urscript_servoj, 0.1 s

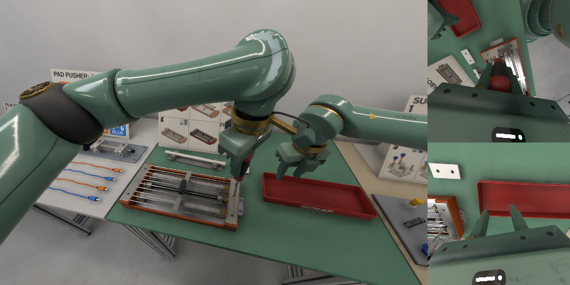R joints 101 66 -92 129 -125 108 31, 393 -272 101, 0 0 -100, -5 -100 0, 45. L joints 107 -6 -78 92 142 -125 0, 369 -101 203, 0 0 -100, -59 80 0, 29. Torso joints 281. Base. Head -8 43. Camera 172 -11 472, 73 -10 -68, -13 -99 0
servoj([1.7640, 1.1504, -1.5991, 2.2475, -2.1749, 1.8910, 0.5410]) # right
rq_move(150) # right
servoj([1.8704, -0.0993, -1.3699, 1.6090, 2.4778, -2.1874, -0.0018]) # left
rq_move(188) # left
set_torso([0.281])
set_base([0.000, 0.000, 0.0000])
set_head([-0.1320, 0.7458])

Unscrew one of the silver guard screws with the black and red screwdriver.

servoj([1.7898, -0.1210, -1.2925, 1.6122, 2.4980, -2.3385, -0.4057]) # left
rq_move(255) # left
set_base([0.000, 0.000, -0.0002])
set_head([-0.1295, 0.7465])
